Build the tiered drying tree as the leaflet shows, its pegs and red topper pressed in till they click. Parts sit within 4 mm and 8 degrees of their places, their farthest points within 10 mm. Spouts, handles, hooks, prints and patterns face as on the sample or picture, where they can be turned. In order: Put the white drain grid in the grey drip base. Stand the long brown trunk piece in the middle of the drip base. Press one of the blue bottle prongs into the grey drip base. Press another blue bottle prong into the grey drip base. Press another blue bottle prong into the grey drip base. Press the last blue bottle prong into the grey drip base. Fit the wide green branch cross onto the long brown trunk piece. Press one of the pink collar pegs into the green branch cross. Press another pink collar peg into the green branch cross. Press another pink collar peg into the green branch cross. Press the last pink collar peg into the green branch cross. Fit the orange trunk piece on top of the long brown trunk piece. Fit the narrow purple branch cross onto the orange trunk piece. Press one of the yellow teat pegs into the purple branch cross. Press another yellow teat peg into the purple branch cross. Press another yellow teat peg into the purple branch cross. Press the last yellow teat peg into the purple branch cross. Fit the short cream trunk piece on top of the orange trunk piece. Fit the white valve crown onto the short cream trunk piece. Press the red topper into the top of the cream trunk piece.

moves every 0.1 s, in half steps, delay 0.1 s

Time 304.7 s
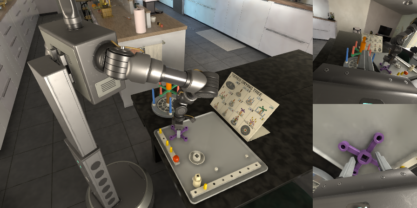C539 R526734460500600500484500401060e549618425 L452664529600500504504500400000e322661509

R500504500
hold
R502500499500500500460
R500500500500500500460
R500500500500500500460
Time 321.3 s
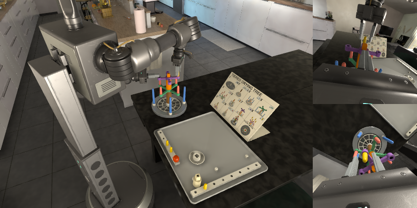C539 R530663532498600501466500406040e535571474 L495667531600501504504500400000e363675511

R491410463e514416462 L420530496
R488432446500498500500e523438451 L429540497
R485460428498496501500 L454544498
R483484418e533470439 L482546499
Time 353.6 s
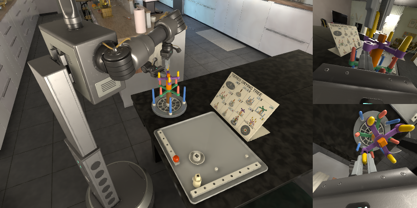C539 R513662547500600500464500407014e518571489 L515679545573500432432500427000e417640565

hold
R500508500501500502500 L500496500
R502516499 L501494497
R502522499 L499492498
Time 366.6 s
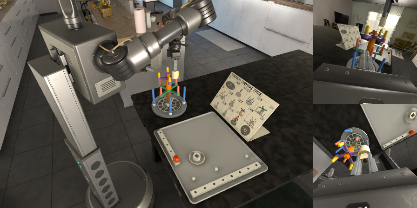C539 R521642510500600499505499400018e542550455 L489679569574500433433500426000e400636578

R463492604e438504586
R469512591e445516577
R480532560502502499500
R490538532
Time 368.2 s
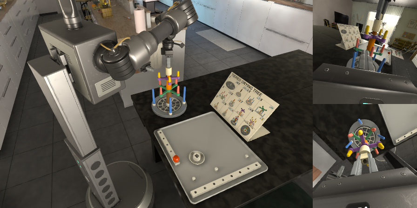C539 R514651531500600499503499400018e529558477 L489679569574500433433500426000e400635578

R500542500
R502536499
hold
R501510497
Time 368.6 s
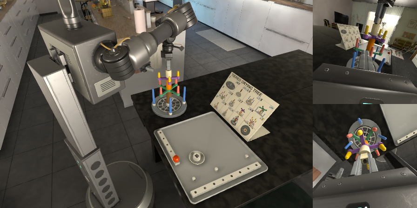C539 R513656532500600499503499400018e529561478 L488678569574500433433500426000e400635578

R499504498
R500502500
hold
hold
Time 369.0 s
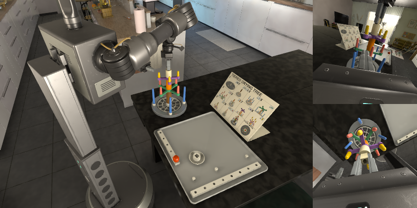C539 R514656532500600499503499400018e529561478 L489679569574500433433500426000e400636578

R499502498
hold
R499502498500500500526
hold
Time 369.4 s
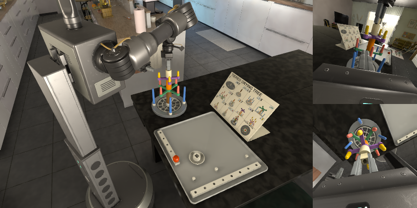C539 R513656532500600500503500400018e529561478 L489679569574500433433500426000e400636578

hold
hold
R500500500
hold
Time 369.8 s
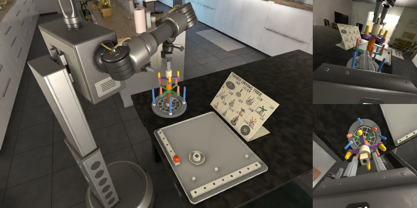C539 R513656531500600499503499400044e529562478 L489679569574500433433500426000e400636578

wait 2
R501476497
R502454495
R506434482
R509436464500500500505
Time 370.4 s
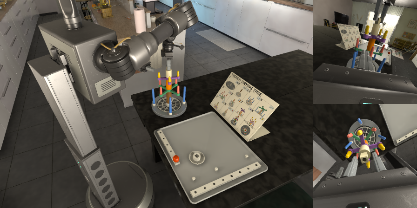C539 R514651531500600500503500400044e530557476 L489679569574500433433500426000e400635578

R516450444e530456446
R520476424500498500500e540470436
R527504404e553490424
R532524394e560510416
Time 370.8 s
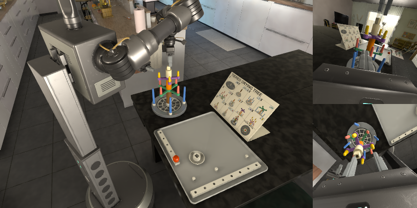C539 R516643522500600500504500400049e534551468 L489679569574500433433500426000e400636578

R532542389e560522414
R532552389e554530417
R529558393e549534419
R528562395498498501500
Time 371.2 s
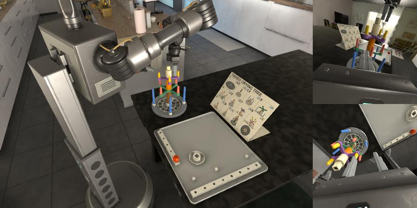C539 R523651499500600500504500400049e547556448 L489679569574500433433500426000e400636578

R527566398
R528568400
R528568400500500500500
R528570400
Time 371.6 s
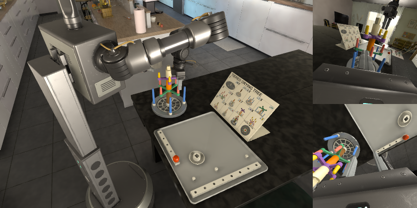C539 R527662483500600499505499400049e553563437 L489679569574500433433500426000e400636578

R528570402
R528572402500498500500e516566402
R528574400e510566394
R528574402e503562393
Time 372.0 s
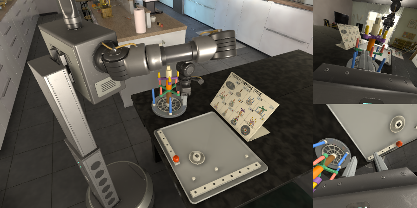C539 R532675464500600500505500400049e557574419 L489679569574500433433500426000e400636578

R528572402e493564390
R526570402e487558391
R526572400
R526572402
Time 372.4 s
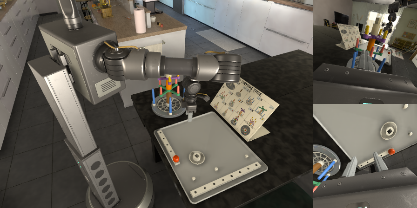C539 R538691443500600500506500400049e556588394 L489679569574500433433500426000e400636578

R526572402
R527570404502498499500e468532414
R526572407e468530424
R524570412
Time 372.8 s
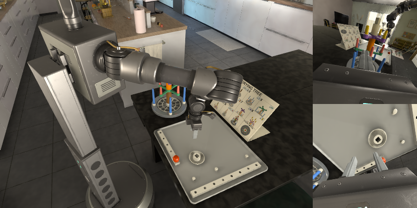C539 R542703427500600500506500400049e552592381 L489679569574500433433500426000e400636578

R518562434
R511550459
R505530485
R501512497
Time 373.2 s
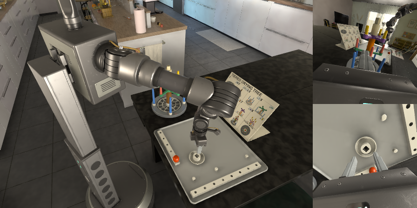C539 R546716413500600500507500400049e548598374 L489679569574500433433500426000e400636578

hold
hold
hold
hold
